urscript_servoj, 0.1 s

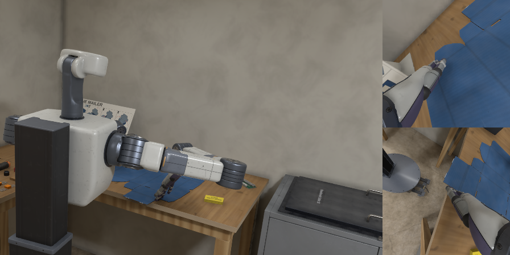R joints 64 70 -76 122 81 -77 -17, 392 -290 889, -18 -42 -89, 33 83 -46, 28, tips 55 104 75, 26 141 101, 4 152 104, -17 145 97, -39 120 89. L joints 77 15 -86 53 69 -62 31, 706 84 863, -24 2 -97, -95 18 24, 31, tips 55 -104 74, 26 -144 96, 4 -156 99, -17 -145 98, -39 -121 88. Torso joints 689. Base. Camera -1101 -705 1630, 94 24 -26, 27 -96 10
servoj([1.1241, 1.2219, -1.3248, 2.1331, 1.4117, -1.3401, -0.2975]) # right
rq_move(182) # right
set_thumb([0.055, 0.104, 0.075]) # right
set_index([0.026, 0.141, 0.101]) # right
set_middle([0.004, 0.152, 0.104]) # right
set_ring([-0.017, 0.145, 0.097]) # right
set_little([-0.039, 0.120, 0.089]) # right
servoj([1.3467, 0.2651, -1.4976, 0.9275, 1.2075, -1.0883, 0.5400]) # left
rq_move(173) # left
set_thumb([0.055, -0.104, 0.074]) # left
set_index([0.026, -0.144, 0.096]) # left
set_middle([0.004, -0.156, 0.099]) # left
set_ring([-0.017, -0.145, 0.098]) # left
set_little([-0.039, -0.121, 0.088]) # left
set_torso([0.689])
set_base([0.000, 0.000, 0.0000])

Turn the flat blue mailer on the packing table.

servoj([1.1293, 1.1694, -1.3351, 2.1477, 1.4035, -1.3779, -0.3365]) # right
rq_move(184) # right
set_index([0.027, 0.143, 0.097]) # right
set_middle([0.006, 0.151, 0.104]) # right
set_ring([-0.018, 0.145, 0.097]) # right
set_little([-0.040, 0.122, 0.086]) # right
servoj([1.3475, 0.1899, -1.4870, 0.8145, 1.2228, -1.0841, 0.4879]) # left
rq_move(178) # left
set_middle([0.006, -0.153, 0.103]) # left
set_little([-0.040, -0.123, 0.085]) # left
